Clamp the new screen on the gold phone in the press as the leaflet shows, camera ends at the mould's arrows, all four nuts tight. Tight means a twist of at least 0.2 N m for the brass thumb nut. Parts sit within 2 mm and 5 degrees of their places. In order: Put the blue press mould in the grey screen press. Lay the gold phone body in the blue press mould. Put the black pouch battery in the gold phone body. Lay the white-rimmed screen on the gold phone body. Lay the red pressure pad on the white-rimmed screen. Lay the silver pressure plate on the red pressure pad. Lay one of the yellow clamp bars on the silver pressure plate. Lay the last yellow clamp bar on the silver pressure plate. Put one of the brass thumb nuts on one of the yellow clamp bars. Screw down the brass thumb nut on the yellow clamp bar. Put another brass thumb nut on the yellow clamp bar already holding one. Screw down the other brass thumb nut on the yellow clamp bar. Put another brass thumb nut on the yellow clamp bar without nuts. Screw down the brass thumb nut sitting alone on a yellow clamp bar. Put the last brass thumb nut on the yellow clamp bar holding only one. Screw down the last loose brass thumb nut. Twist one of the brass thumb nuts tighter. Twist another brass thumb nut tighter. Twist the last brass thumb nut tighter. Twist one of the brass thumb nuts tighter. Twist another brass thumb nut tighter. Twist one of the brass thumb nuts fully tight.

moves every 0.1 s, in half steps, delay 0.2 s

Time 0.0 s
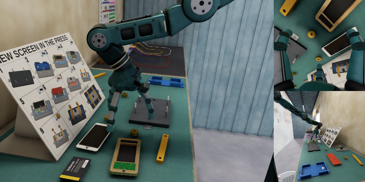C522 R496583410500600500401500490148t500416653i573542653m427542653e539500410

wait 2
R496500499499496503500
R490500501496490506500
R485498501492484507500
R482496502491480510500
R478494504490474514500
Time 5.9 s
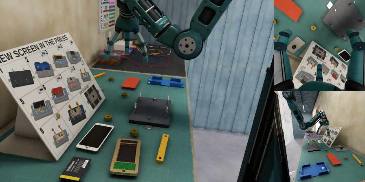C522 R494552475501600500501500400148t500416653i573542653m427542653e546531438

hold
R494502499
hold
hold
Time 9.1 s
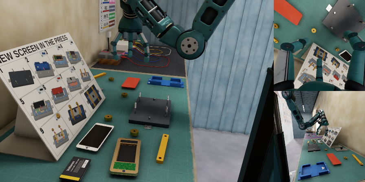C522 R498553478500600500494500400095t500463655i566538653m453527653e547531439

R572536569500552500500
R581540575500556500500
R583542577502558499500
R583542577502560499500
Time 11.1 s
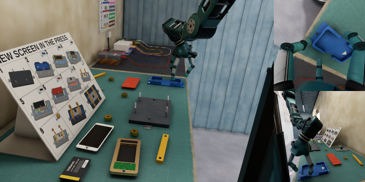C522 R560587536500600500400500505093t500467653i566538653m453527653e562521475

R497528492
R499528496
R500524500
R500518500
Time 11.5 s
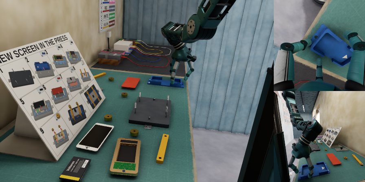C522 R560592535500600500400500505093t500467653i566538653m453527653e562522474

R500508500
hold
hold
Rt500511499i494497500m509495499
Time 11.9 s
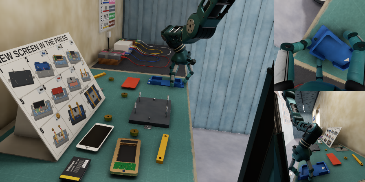C522 R560595535500600500400500505093t500467653i566538653m453527653e562521475

Rt500512500i493496501m514492500
Ri493496501m513493500
Ri493496500m512493499
Rt500504500m514492498
Rt500505499i494496500m515491497
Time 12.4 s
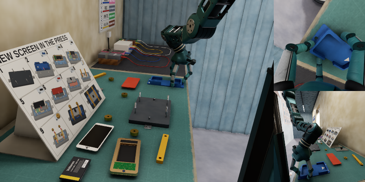C522 R560595535500600500400500505074t500477653i560535653m462522653e562521475

Rt500506498i492495500m515491496
Rt500507496i491495500m515491496
Rt500508495
Rt500508495
hold
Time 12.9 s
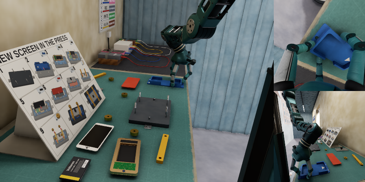C522 R560595535500600501400500505071t500478652i560534652m465520653e562521475

hold
R500486500
R499470498
R497452495500498500500
R491440487500492500500
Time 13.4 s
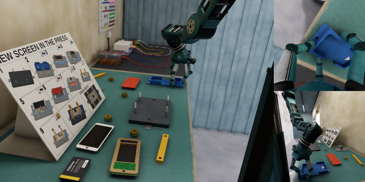C522 R560593535500600501400500505070t500479651i560535652m465520653e562521474

R476442458498472501500
R459452427498450501500
R445470404500438500500
R440486393500432500500
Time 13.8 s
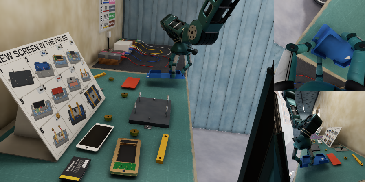C522 R556582529500600500400500490070t500480650i560535652m466520653e562526468

R439494391499428498500
R438496394499428498500
R438496394498428501500
R438496394497428502500
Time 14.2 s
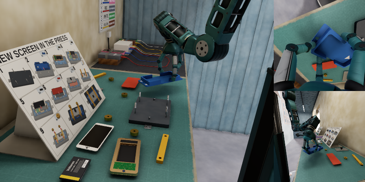C522 R545578508501600501415501447070t500480650i560535652m466520653e565535445

R438496394497430502500
R440496396498430501500
R448500407498438501500
R456504423497448502500
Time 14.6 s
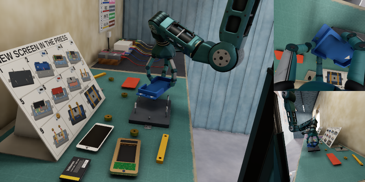C522 R530577482501600501461501408069t500480650i560535652m466520653e573538430

R467514450497466502500
R482520474497482502500
R492514489
R498504497498498501500
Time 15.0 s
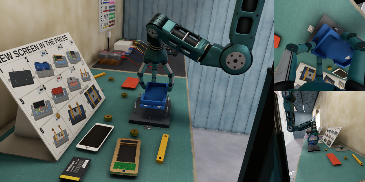C522 R521579468501600501493501400069t500480650i560535652m466520653e579538426

hold
hold
R497510502495502503500
R492520506489502505500
R493526505489502505500
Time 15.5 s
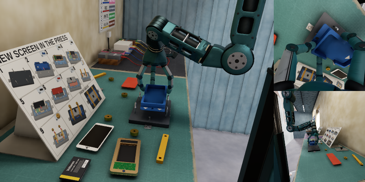C522 R521580467500600500495500400069t500480650i560535652m466520653e580538425

R498528504491500504500
R498526501495500503500
R500520500
R502510499
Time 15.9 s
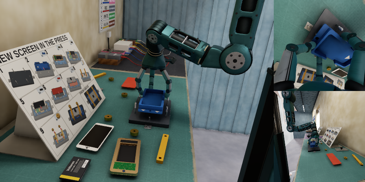C522 R520585468497600494494494400069t500480650i560535652m466520653e579538426

hold
hold
R500500500
R498502501
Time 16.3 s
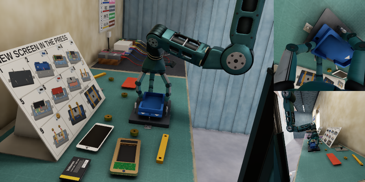C522 R520588468496600493494492400069t500480650i560535652m466520653e580538425

R500504500
R500506500
R497506500
R497504500
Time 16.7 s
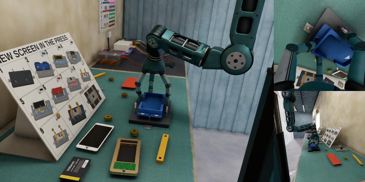C522 R520589468496600493494492400069t500480650i560535652m466520653e580538425

R499502498
R500502497
R503500498
R504500499
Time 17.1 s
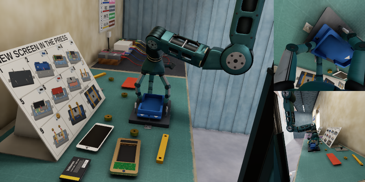C522 R519590468496600493494492400069t500480650i561535651m466520653e579538425

R504502502
R502502503
R500502503
hold
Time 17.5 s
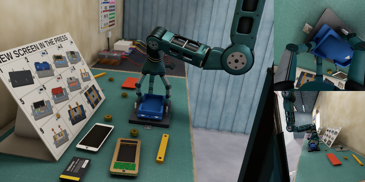C522 R520590468496600493494492400069t500481650i561535651m466520653e580538425

R498500501500498500500
R499500498500496500500
R499502498500500500500
R500504500500504500500
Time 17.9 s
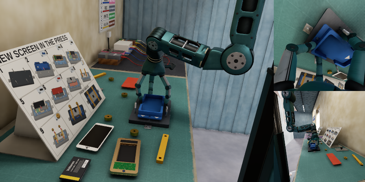C522 R519591468496600493495493400069t500481650i561535651m466520653e580538425

hold
R500502500497498500500
R500504500
R500504500500500500500
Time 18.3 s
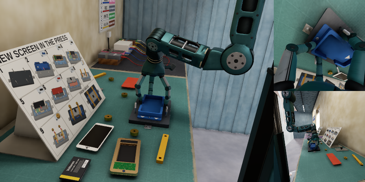C522 R519591468496600493494493400069t500481650i561535651m466520653e580538425

hold
hold
hold
Rt500492504i506503500m494503500
Rt500489506m491505500
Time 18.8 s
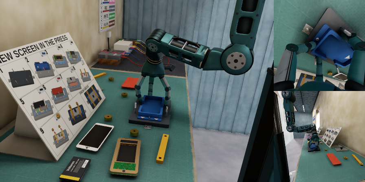C522 R519592468496600493495492400069t500481650i561535651m466520653e580538425

Rt500488506i506504500m489506500
R502504499t500488505i502501500m496502500
Rt500490503i499499500m503499500
Rt500493500i497498500m505497500
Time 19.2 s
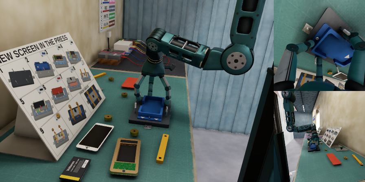C522 R519591468496600493495493400082t500475654i566538652m459524653e580538425

Rt500496498
Rt500500496
Rt500507495
Rt500511496
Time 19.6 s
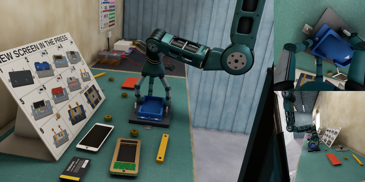C522 R520592468496600493495493400082t500471653i564537652m461522653e580538425

Rt500509499
Rt500508501
R500498500t500499504
R500494500t500495505
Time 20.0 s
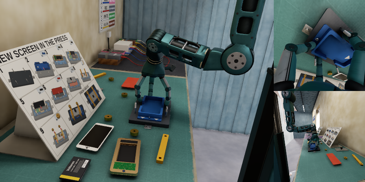C522 R520592468496600492495492400075t500480650i564537652m462522653e580538425

R499488498t500491504
R499478498t500489502
R500472500t500497499
R500466500t500503498i501500501
